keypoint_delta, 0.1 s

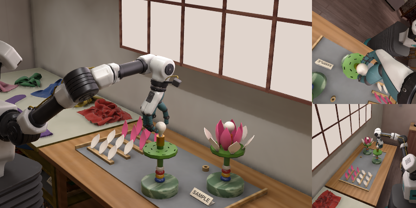R 23 633 1564, 34 91 22, -77 41 -49, 38, tips 15 20 124, 24 73 126, 6 73 126, -10 41 66, -22 39 59. Base. Camera 915, 0 33 94, 100 -1 0

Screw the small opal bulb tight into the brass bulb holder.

R497502506504502479508497497t500504500i500498500m500494500r500500500l500500499 B500500500
